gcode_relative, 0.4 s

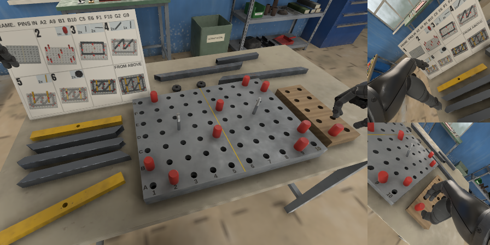R 463 -448 98, 0 0 -100, 86 50 0, 34, tips 15 22 124, 24 71 126, 7 71 125, -10 40 66, -22 40 60. L 458 388 233, 0 0 -100, -96 -29 0, 96, tips 15 12 123, 23 -106 124, 6 -106 125, -10 -41 66, -22 -39 59. Base. Head 0 41. Camera 140 0 440, 67 0 -74, 0 -100 0

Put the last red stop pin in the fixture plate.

T1 G91 G1 X2.1 Y-0.1 Z-25.6 A0.0 B0.0 C0.0 S19.3
T1 M100 (thumb) -0.1 9.3 0.0
T1 M100 (index) 0.0 -5.9 0.1
T1 M100 (middle) 0.0 -7.4 0.0
T2 G91 G1 X-0.1 Y0.3 Z-0.1
